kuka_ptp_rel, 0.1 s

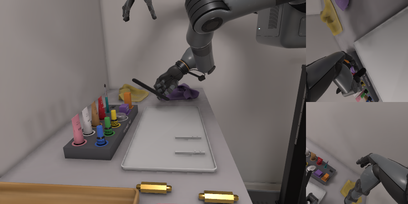R joints 81 53 -47 91 -116 91 -131, 603 -70 1176, 0 0 -100, 100 0 0, 96, tips 17 -13 122, 29 106 123, 6 107 125, -18 107 121. L joints 76 26 -106 105 29 -98 45, 512 45 870, 31 84 -46, -78 50 39, 6, tips 16 -29 108, 25 -58 109, 6 -44 67, -13 -42 59. Torso joints 672. Camera 428 842 1108, 14 -94 -31, -99 -13 -4

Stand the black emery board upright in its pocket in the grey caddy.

L: PTP_REL {A1 1.24, A2 -0.75, A3 -0.63, A4 -1.25, A5 1.65, A6 0.65, A7 -5.00}
L: GRIP(2.8)
